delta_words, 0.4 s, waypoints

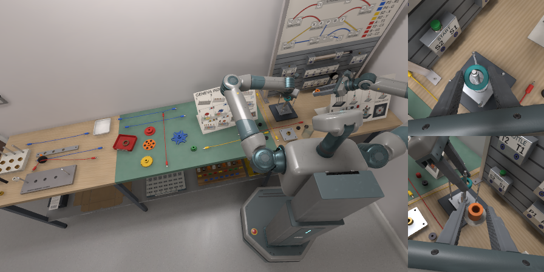R 636 953 969, -63 64 44, 57 0 82, 39. L 490 1036 1022, 31 84 45, 82 0 -57, 47. Base. Camera 1192, -7 82 57, 100 8 0

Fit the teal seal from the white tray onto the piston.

R right 0 close 10 L down 74 near 1 tipaway 0 close 1 B500500500
